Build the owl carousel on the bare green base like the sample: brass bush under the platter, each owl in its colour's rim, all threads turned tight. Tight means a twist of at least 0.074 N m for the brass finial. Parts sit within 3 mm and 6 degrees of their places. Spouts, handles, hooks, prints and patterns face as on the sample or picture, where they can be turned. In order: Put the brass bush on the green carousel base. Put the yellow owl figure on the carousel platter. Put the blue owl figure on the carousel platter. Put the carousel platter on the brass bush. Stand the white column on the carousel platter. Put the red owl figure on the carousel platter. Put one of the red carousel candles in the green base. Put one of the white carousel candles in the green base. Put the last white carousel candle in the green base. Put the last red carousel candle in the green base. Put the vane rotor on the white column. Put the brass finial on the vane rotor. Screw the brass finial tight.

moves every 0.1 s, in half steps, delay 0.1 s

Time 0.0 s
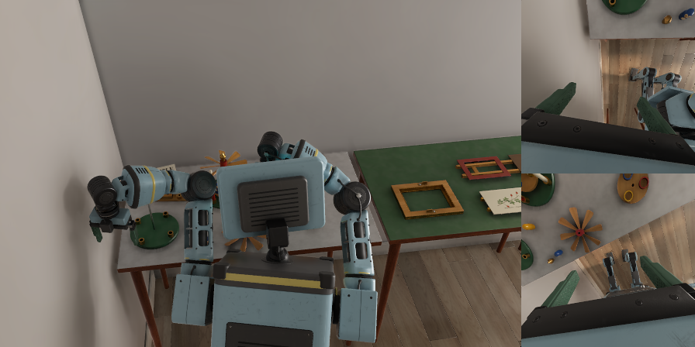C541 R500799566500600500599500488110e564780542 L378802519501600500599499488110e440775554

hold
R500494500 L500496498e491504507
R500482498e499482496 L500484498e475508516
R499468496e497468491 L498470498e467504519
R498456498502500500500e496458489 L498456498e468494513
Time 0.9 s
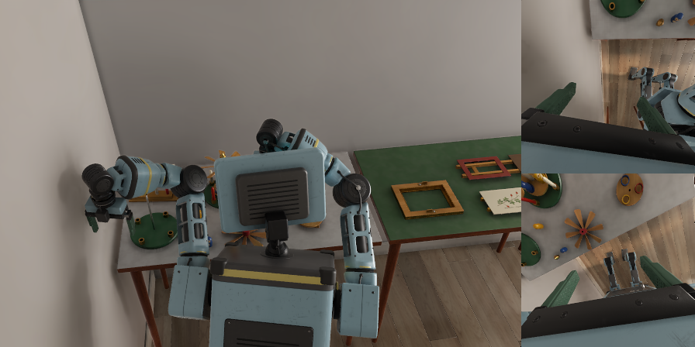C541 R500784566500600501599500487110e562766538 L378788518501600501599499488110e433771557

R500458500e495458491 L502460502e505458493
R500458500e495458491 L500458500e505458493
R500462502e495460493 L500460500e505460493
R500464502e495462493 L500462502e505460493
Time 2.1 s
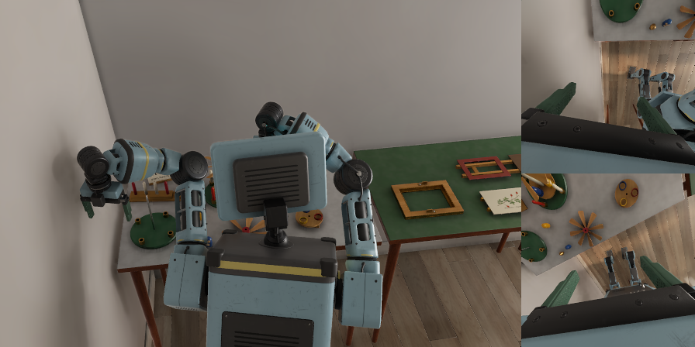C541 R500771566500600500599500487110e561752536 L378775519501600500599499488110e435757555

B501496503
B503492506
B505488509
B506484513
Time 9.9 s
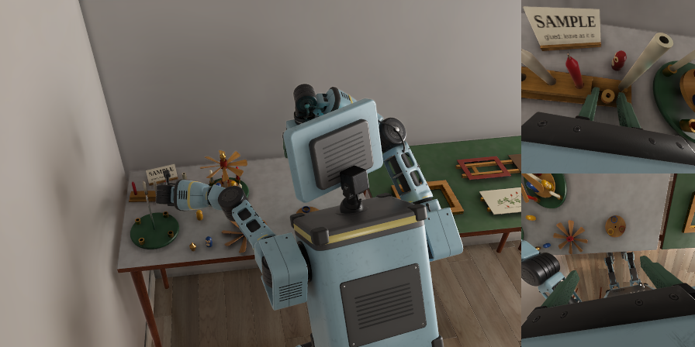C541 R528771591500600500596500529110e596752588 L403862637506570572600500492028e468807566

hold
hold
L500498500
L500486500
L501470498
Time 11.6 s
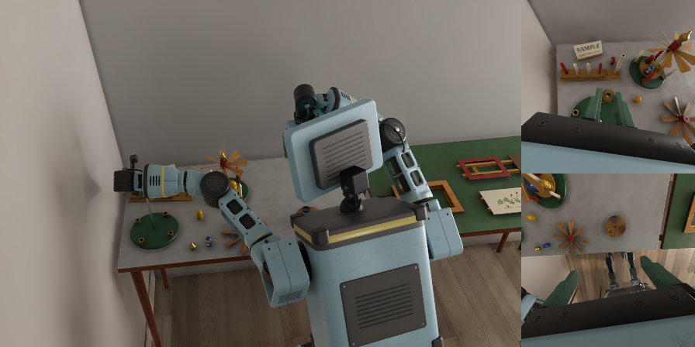C541 R528771591500600500596500529110e596752588 L387812597520569569596500472021e453778552

L483496460500506500500
L491510480
L497512493
L501508498
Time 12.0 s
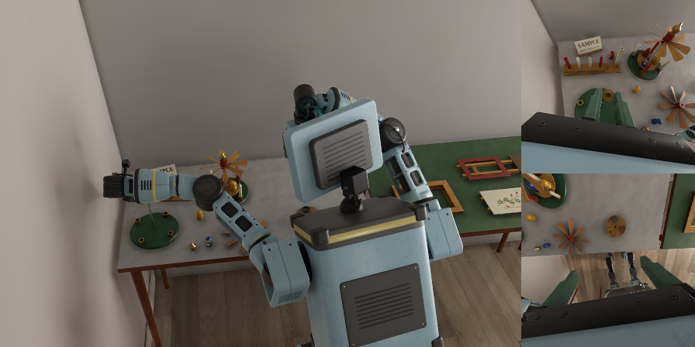C541 R528771591500600500596500529110e596752588 L384812591521569569595500470021e449778549

hold
hold
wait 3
L500504500499500497500
L498508499
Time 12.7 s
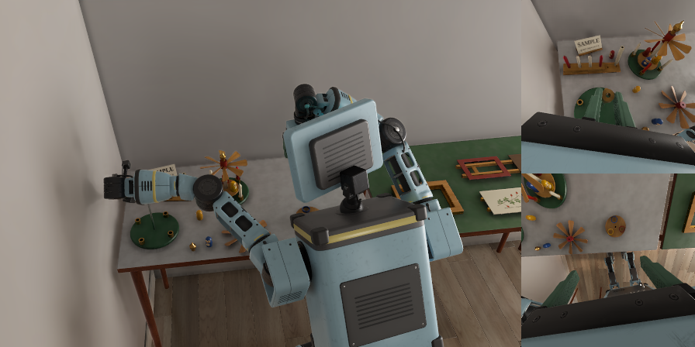C541 R528771591500600500596500529110e596752588 L385813591522569569595500470021e449779549

L498512499
L498516499
L500520500
L500522500
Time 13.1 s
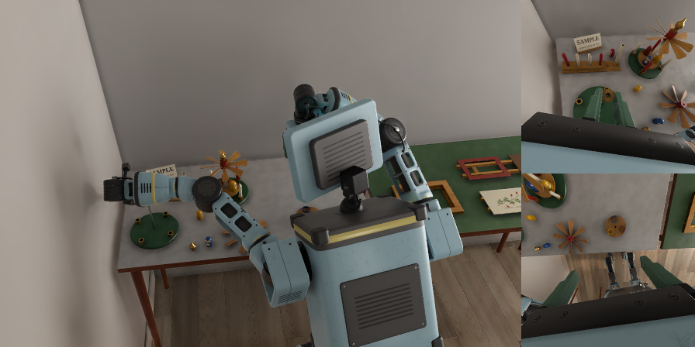C541 R528771591500600500596500529110e596752588 L384817591522569569595499470021e449780550

L500532500
L500546500498500499500
L500564500
L498576499
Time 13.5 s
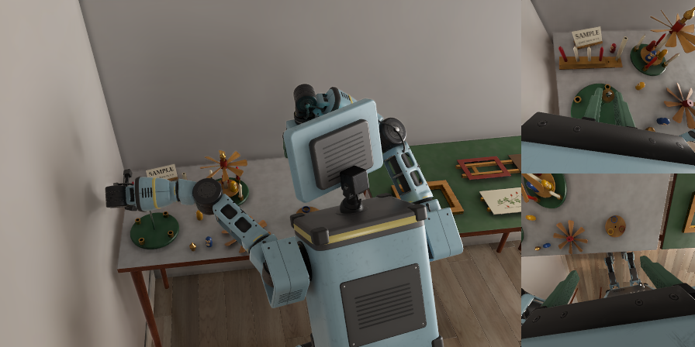C541 R528771591500600500596500529110e596752588 L384826591523570568595499470021e449785551

L500584500
L500586500
L500586500
L498584499e493556500
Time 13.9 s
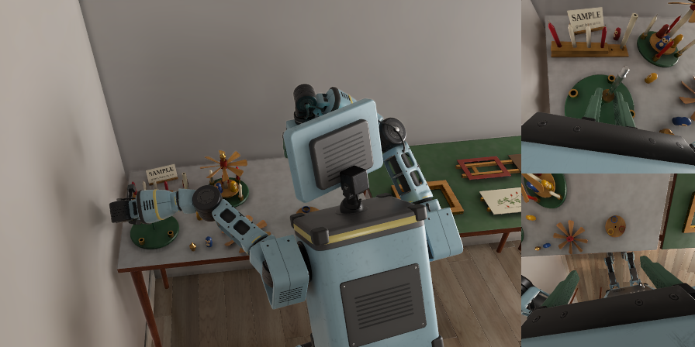C541 R528771591500600500596500529110e596752588 L384843591523569568595499470021e448793552

L501576498
L501564498
L500544500
L500526500
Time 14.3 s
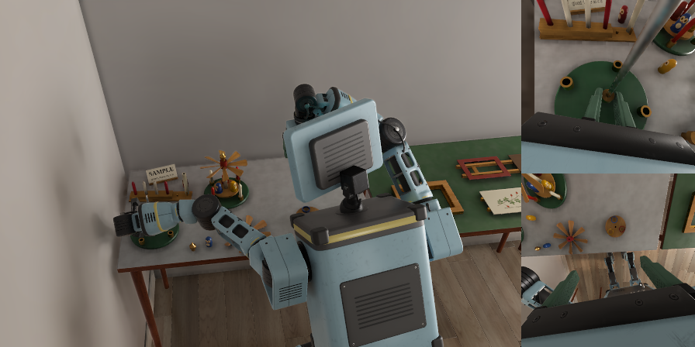C541 R528771591500600500596500529110e596752588 L384858591523570568595498470021e447803552

L500514500
L500506500
L500504500
hold
hold
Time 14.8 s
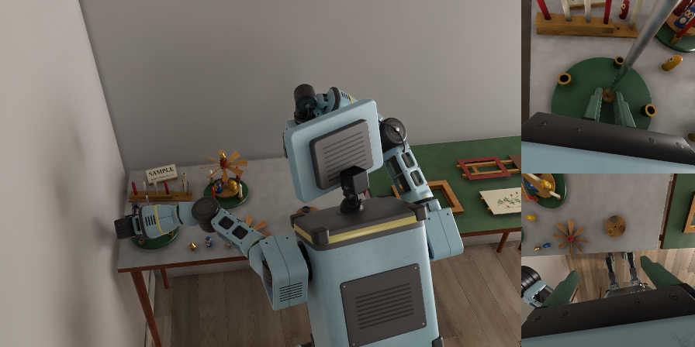C541 R528771591500600500596500529110e596752588 L384861591523569569595499470021e447805551

L500504500500500500514
hold
hold
hold
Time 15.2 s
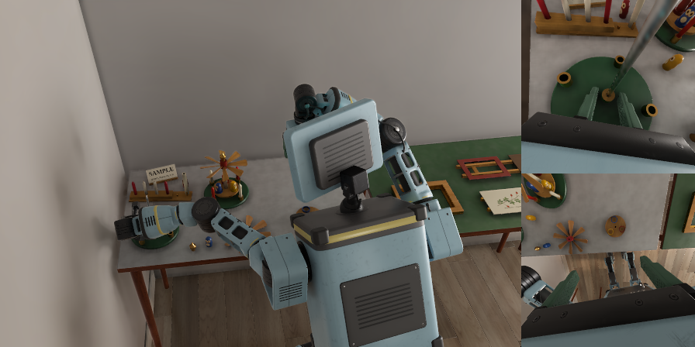C541 R528771591500600500596500529110e596752588 L384861591523569569595499470035e447805551

L499494494
L497486486
L496468473492500502500
L499446464482500505500
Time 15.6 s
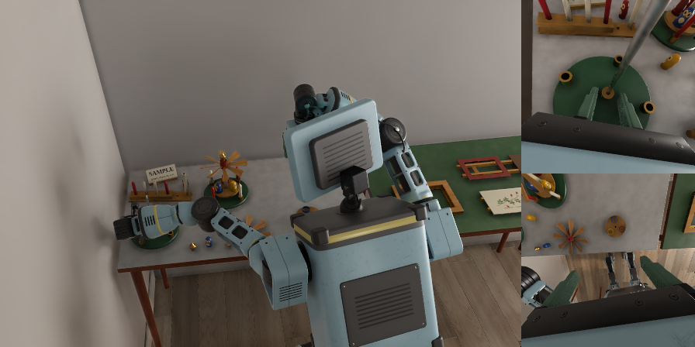C541 R528771591500600500596500529110e596752588 L384858588522571567595499470035e447803551

L509424460467500510500
L519408460450500515500
L528400463437500521500
L535400468431500522500e570454543
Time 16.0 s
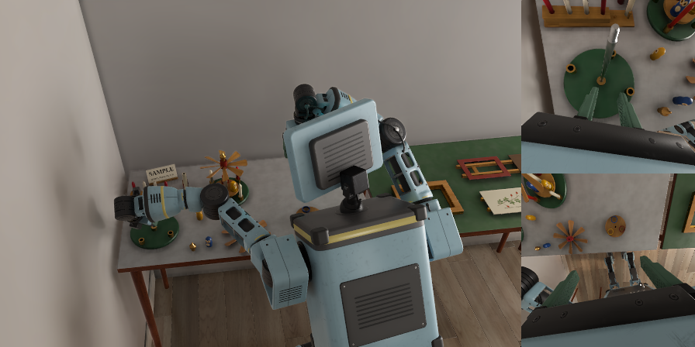C541 R528771591500600500596500529110e596752588 L387839579513591539596499471035e457793559

Re503498499 L532418473435500520500e559464531
L524444477449500517500e544474521
L517474485467500510500e529486514
L507492493483500504500
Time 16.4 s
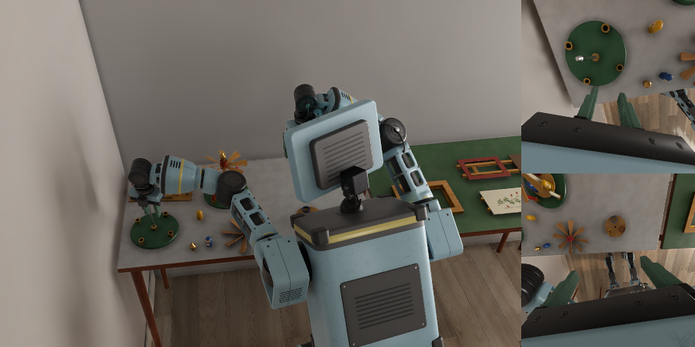C541 R528771591500600500596500529110e596752588 L393826574501600503596500471035e467787564

L501502498
L500506500497500501500
hold
hold
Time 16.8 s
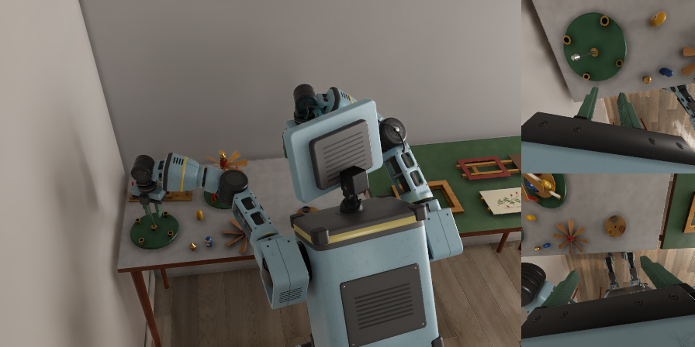C541 R528771591500600500596500529110e596752588 L393826574500600500596500471035e468787565

hold
R500496500 L500496500
R501484498e499486497 L500484500e499486497
R499468497e502468494 L500468500e499472494
R499454497502500501500e501454491 L501454498502500501500e498458492
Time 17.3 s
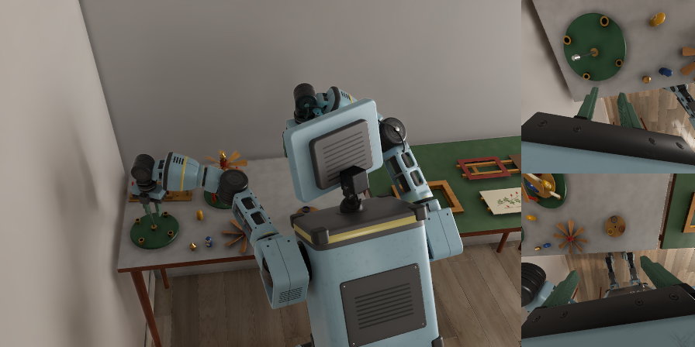C541 R528769591500600500596500529110e596748587 L393824574500600500596500471035e468784564

R501446498e499450487 L501446498e499452490
R501444498e497452486 L500444500e498450489
R500450500e497454486 L500450500e496452488
R498458499e499458490 L500458500e498458489
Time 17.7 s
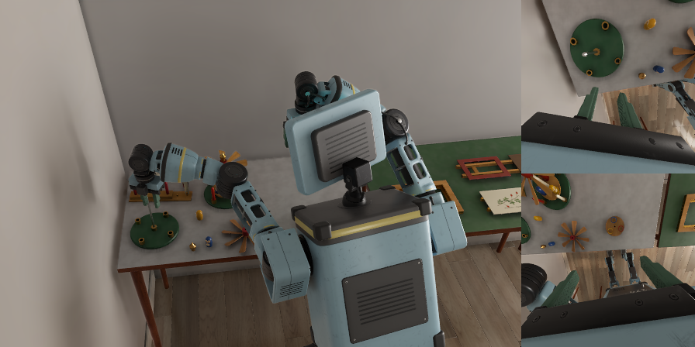C541 R528757590499600501596500529110e595738584 L393811573500600501596500471035e467773562

R500460500e501458491 L500460500e498458489
R500456500e499456490 L500456500e498456489
R500458500e499458490 L500458500e499456487
R499464502e500462493 L500464500e499458487
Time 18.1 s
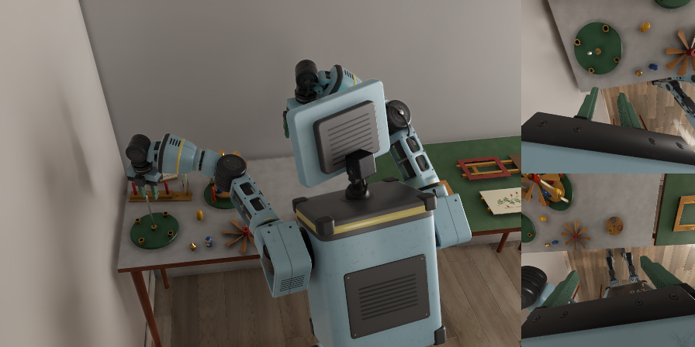C541 R528747590500600501596500529110e595728582 L393802573500600501596500471035e467763559

R498478503e503468499 L500480500e499466487
R498494506498500499500e503482502 L499496502498500499500
Re501498503 L499506502
hold
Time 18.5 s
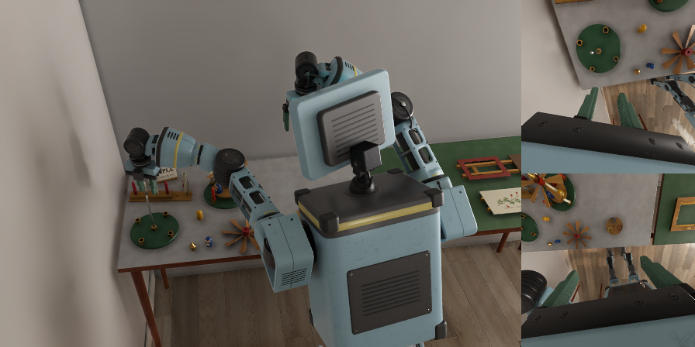C541 R528744591500600500596500529110e595724582 L393799573500600500596500471035e466760558

R499496497
hold
hold
B499500497
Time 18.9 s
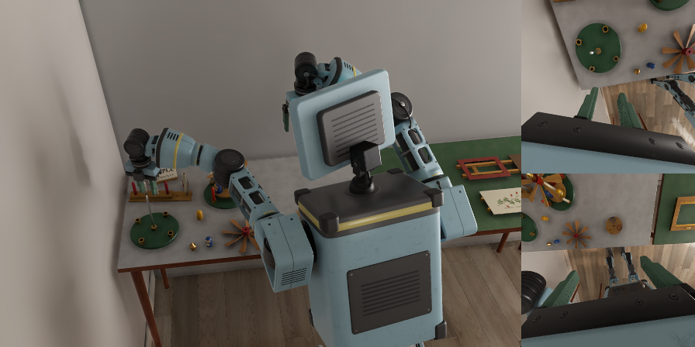C541 R528744591500600500596500529110e595724582 L393799573500600500596500471035e466759558

B498501490
B497501480
B496501471
B494501464
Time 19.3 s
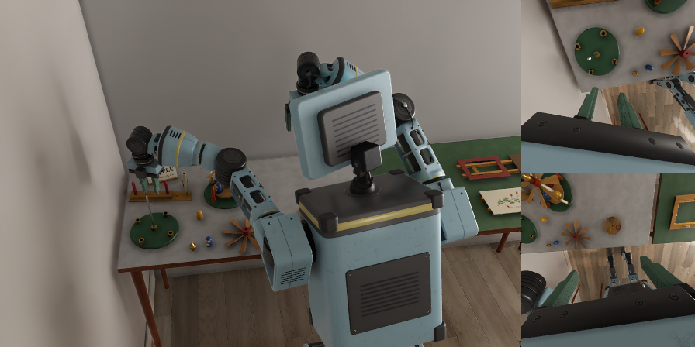C541 R532744591500600500597500525110e600724579 L396799580500600500594499467035e470759562

L502498501 B493501456
B492502449
B491503442
B490503436
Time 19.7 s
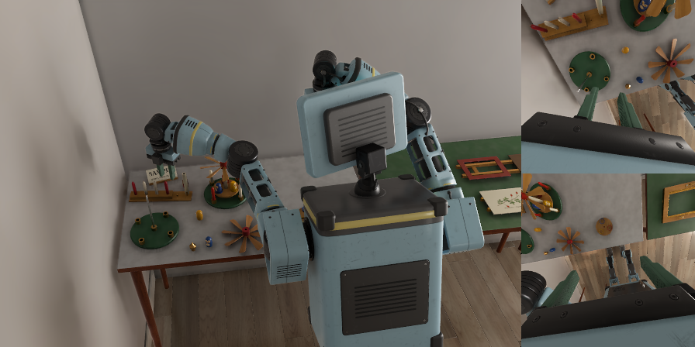C541 R547744593500600500599500511110e613724570 L411799600500600500589500454035e482759573

B489503431
B488503427
B488503423
B488503420
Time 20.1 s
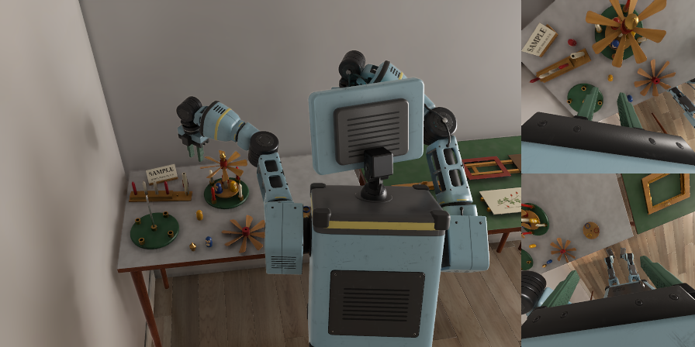C541 R569744590500600500599500490110e630724554 L438799627500600499577499436035e502759585

B487503419
B487503418
B487504418
B487504420
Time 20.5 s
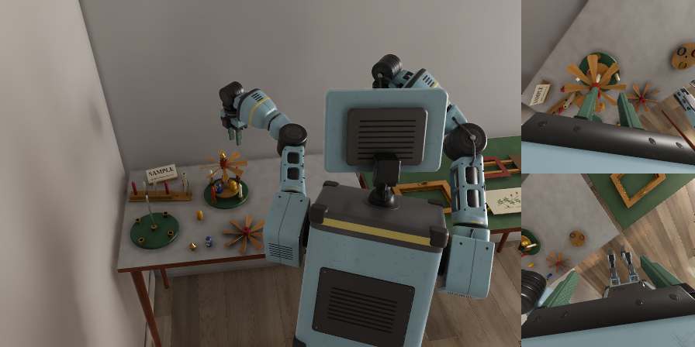C541 R593744582500600500594500465110e643724531 L475799649500600499559499419035e528759593

B488503422
B489503425
B489503429
B489503434
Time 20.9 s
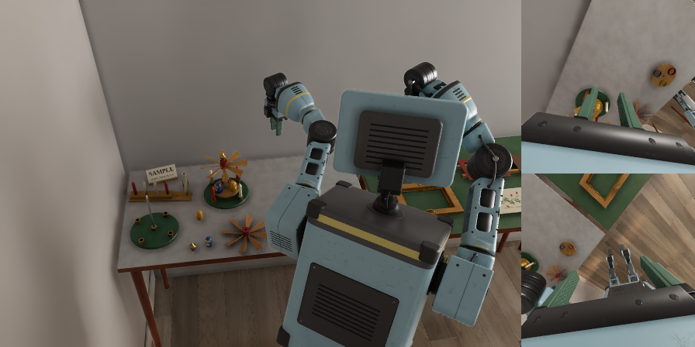C541 R614744569500600500583500444110e650724508 L515799662500600499539499408035e552759595

B490502440
B492502446
B493502453
B494502461
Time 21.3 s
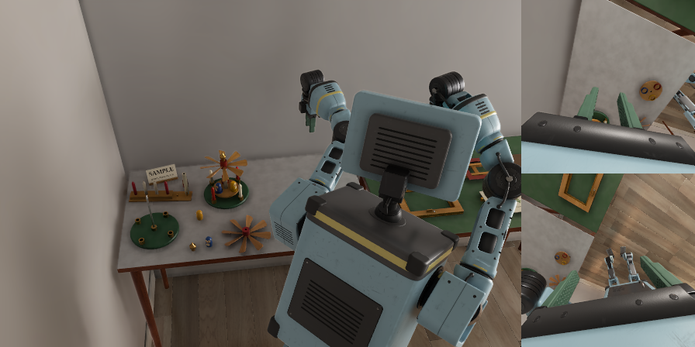C541 R627744556500600500572500431110e652724491 L546799665500600500522500402035e570759593

B495501469
B496500477
B498500486
hold
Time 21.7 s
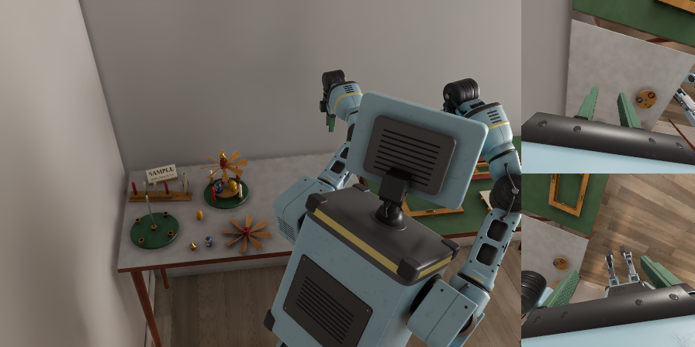C541 R632744549500600500566500425110e652724484 L560799664500600500514500401035e576759591

hold
hold
hold
hold
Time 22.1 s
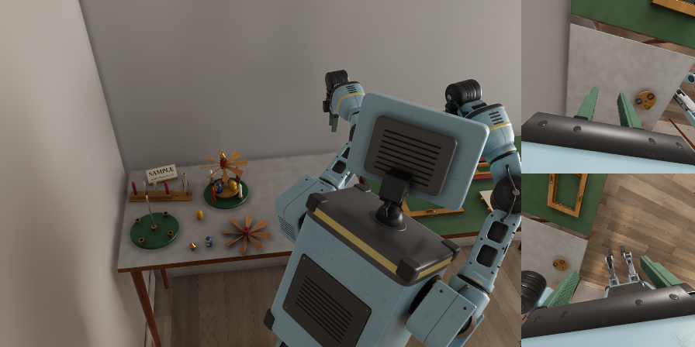C541 R633744549500600500565500424110e652724483 L562799665500600500513500401035e577759591

hold
hold
E502501
E516508
E543521
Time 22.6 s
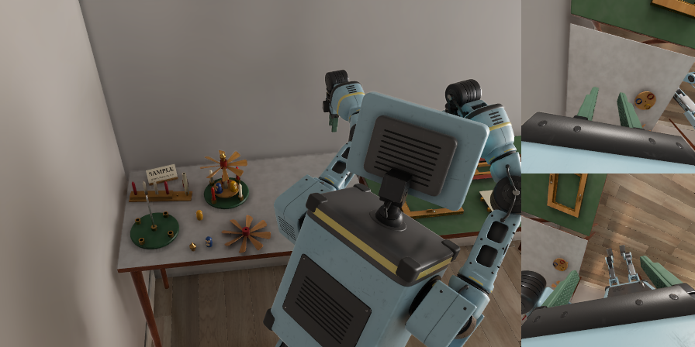C541 R633744548500600500565500424110e652724483 L562799664500600500513500401035e577759591

E577537
E609552
E632563
E642568
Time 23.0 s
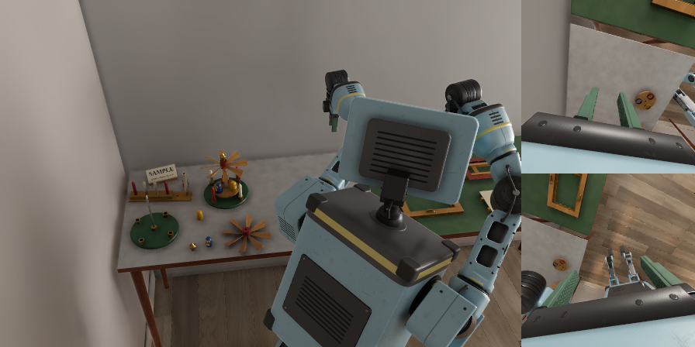C541 R633744548500600500565500424110e652724483 L562799664500600500513500401035e577759591

E640567
E624560
E597547
E561529
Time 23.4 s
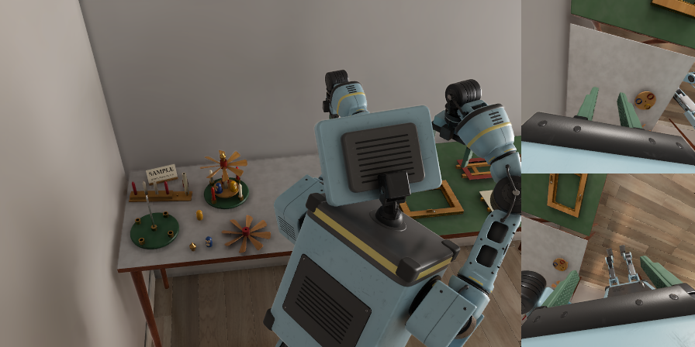C541 R633744548500600500565500424110e652724483 L562799664500600500513500401035e577759591

hold
hold
hold
hold
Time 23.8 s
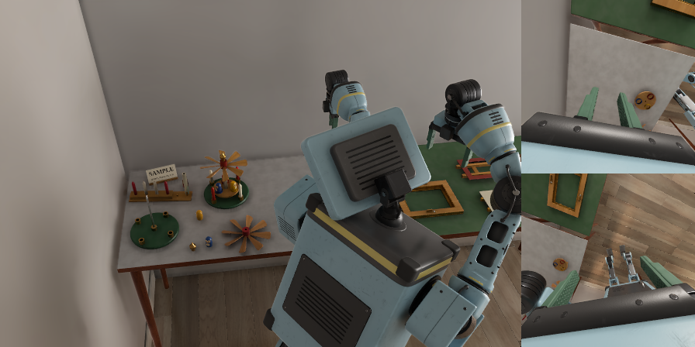C541 R633744548500600500565500424110e652724483 L562799664500600500513500401035e577759591

hold
hold
R504514497e509498491 L487502495500502500512
R509530496e520498481 L470504488500506500500
R516556491e533498470 L446508477500510500500
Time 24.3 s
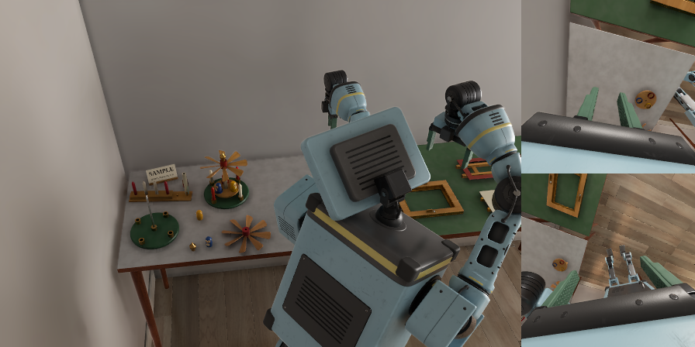C541 R634747548500600500565500424110e654724481 L559799663500600500511500401047e578760590

R523580488e548512467 L423512466500516500500
R529602484e561534472 L402516457500520500500
R532616483e565548474 L389518452500522500500
R532620483e558552477 L383520451499524502500
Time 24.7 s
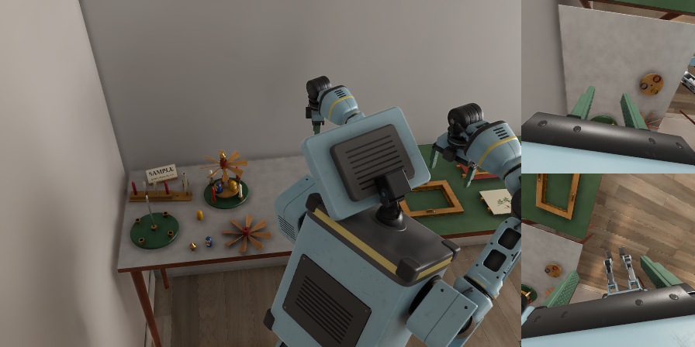C541 R639768545500600500565500424110e666730475 L539803654501600500497500400047e579761590

R528614486e549552481 L382518453499524502500
R522592489e536542484 L383518451500524500500
R513570493 L383518451502524501500
R506542497 L381520450499524502500
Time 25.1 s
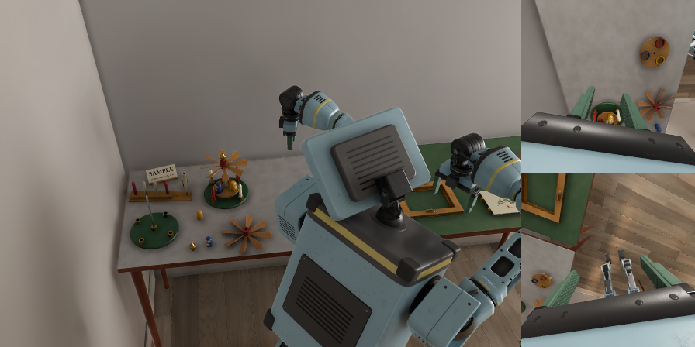C541 R644789542500600500565500424110e674740472 L513807644500600500479500402047e572762595

R503518499 L381518450499524502500
L383520451499524502500
L384520449500524500500
L384518449500522500500
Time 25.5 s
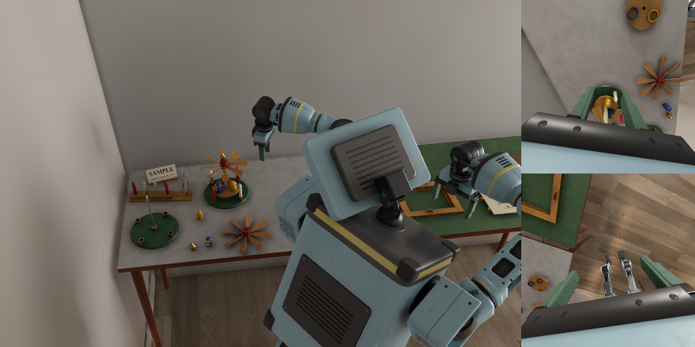C541 R645791542500600500565500424110e675741472 L488811633500600500462500408047e558762602

L383518451499522502500
L383518451499524502500
L383518451500524500500
R500500500 L384518449502524501500
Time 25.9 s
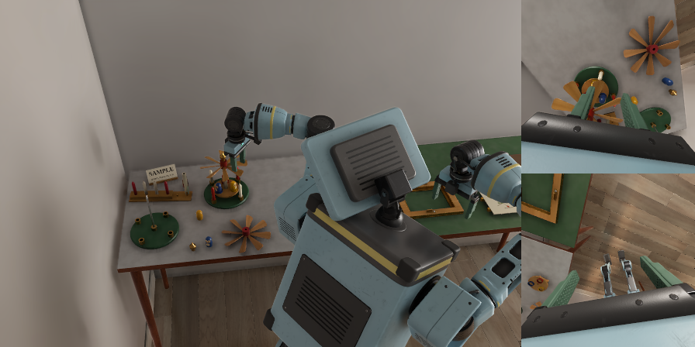C541 R645791542500600500565500424110e675741472 L462815622501600499447500415047e537762607

L384520449501524503500
L386520450499522502500
L391526453500522500500
L409542461500518500500
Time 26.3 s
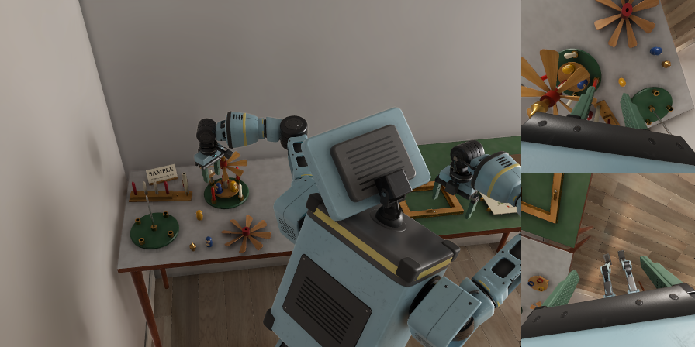C541 R645791542500600500565500424110e675741472 L438820611500600500433500426047e514763607

L430562470502514501500
L457586483501508503500
L481604494
L496604500
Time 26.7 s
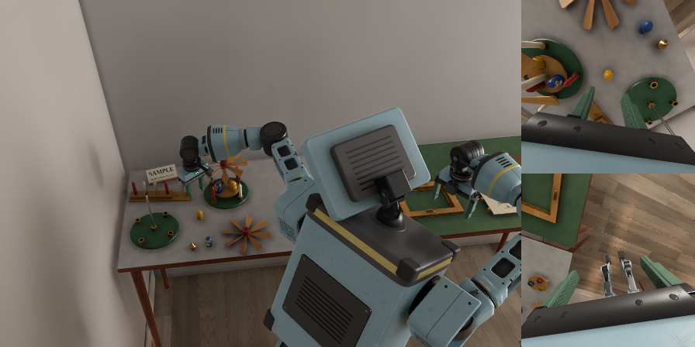C541 R645791542500600500565500424110e675741472 L427838607500600500428500431047e502768604

L500588500500500500500
L500560500
L500536500
L501516498
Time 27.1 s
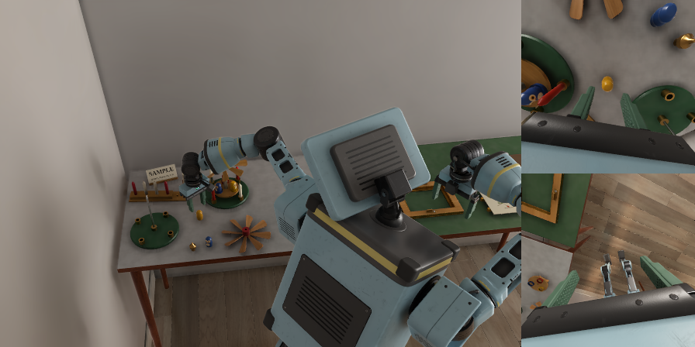C541 R645791542500600500565500424110e675741472 L427853607500600500428500431047e499771603

hold
L502500501
hold
hold
hold
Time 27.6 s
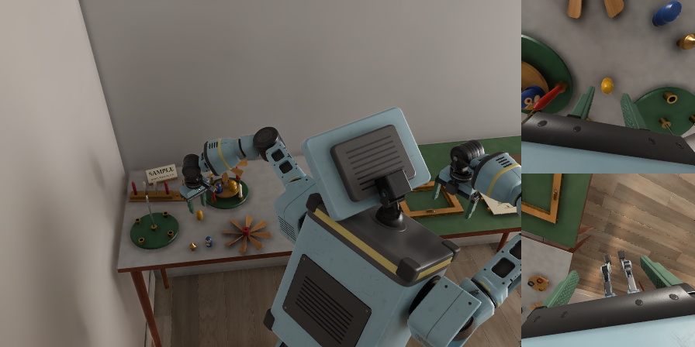C541 R645791542500600500565500424110e675741472 L427853607500600500428500431047e499771603

hold
L500508500
L502518501
L502528501502500501500
L502532501
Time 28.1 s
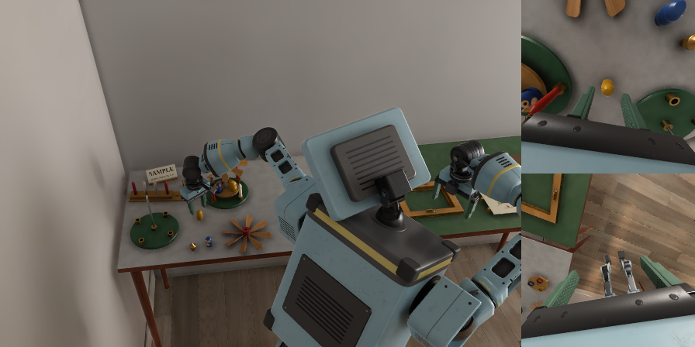C541 R645791542500600500565500424110e675741472 L428857607500600500428500431047e498772603

L500524500
L500512500
L500504500
L500500500500500500472
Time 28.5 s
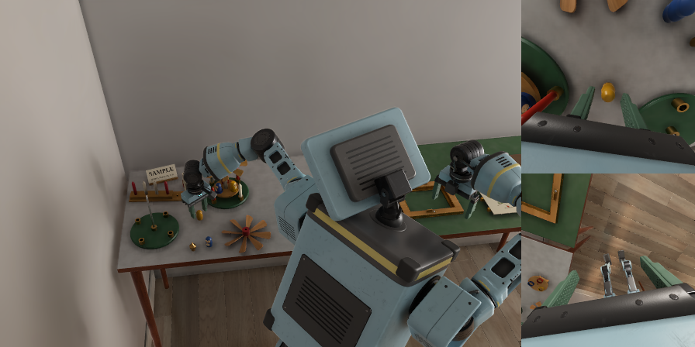C541 R645791542500600500565500424110e675741472 L428860607500600501428500431047e497772603

hold
hold
hold
L500498500
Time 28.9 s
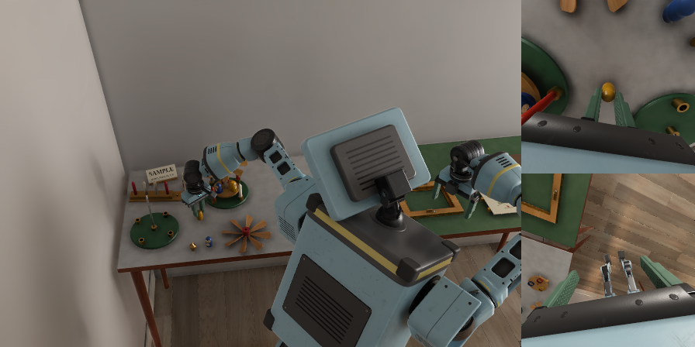C541 R645791542500600500565500424110e675741472 L428860607500600501428500431023e497772603

L500488500
L500472500500500500496
L507448499500498500500
L519428499500492500500
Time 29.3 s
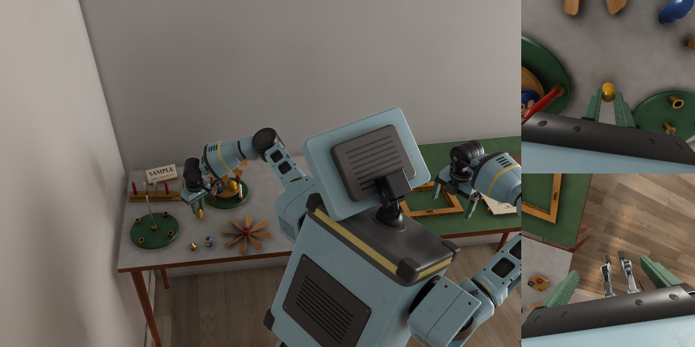C541 R644791542500600500565500424110e675741472 L428854607500600501428500430023e500771603

L545424497500482500500
L570432493500472500500
L597450490498460499500
L614464488498452499500
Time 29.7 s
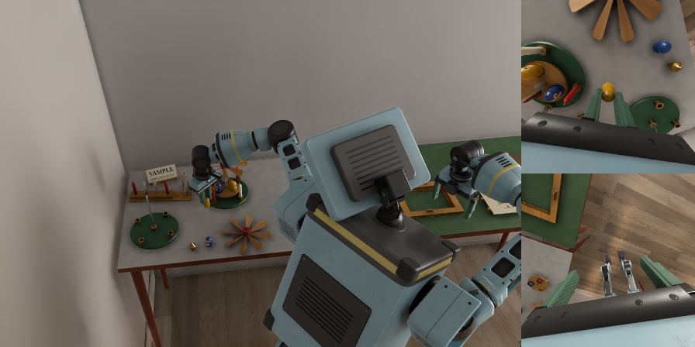C541 R645791542500600500565500424110e675741472 L442839606499600501444500417023e517765607

L623470488499448497500
L625472489499448497500
L626478487498448499500
L628486488500448500500
